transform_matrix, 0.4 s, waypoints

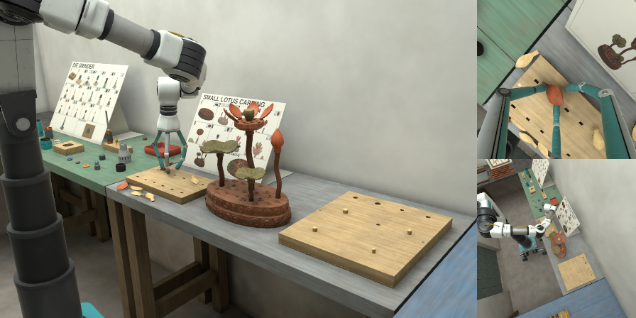R 500 69 38, -3 9 -100, 31 -94 -9, 46, tips 0 -30 199, 25 15 199, -25 14 200. Base. Camera -303 -1208 543, 63 71 -31, 74 -68 -4
matrix: 0.949 0.314 -0.027 0.500 0.316 -0.945 0.087 0.069 0.002 -0.091 -0.996 0.038; gripper: 0.046; thumb: 0.000 -0.030 0.199; index: 0.025 0.015 0.199; middle: -0.025 0.014 0.200
base: 0.000 0.000 0.000

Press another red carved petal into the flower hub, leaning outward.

matrix: 0.949 0.314 -0.024 0.500 0.315 -0.945 0.083 0.069 0.003 -0.086 -0.996 0.037; gripper: 0.037; thumb: 0.000 -0.030 0.200; index: 0.019 0.011 0.201; middle: -0.019 0.011 0.201
